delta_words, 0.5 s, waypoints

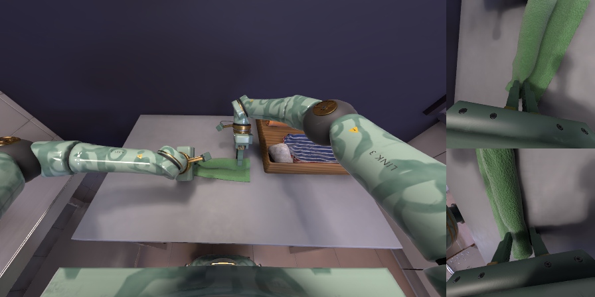R 65 513 337, -3 86 -51, 1 51 86, 36. L -111 506 317, 16 84 52, 0 52 -85, 8. Base. Head 0 52. Camera 1338, 0 79 62, 100 0 0

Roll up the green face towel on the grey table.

R right 1 down 4 near 6 tipaway 0 close 5 L right 0 tipaway 0 B500500500 E501500
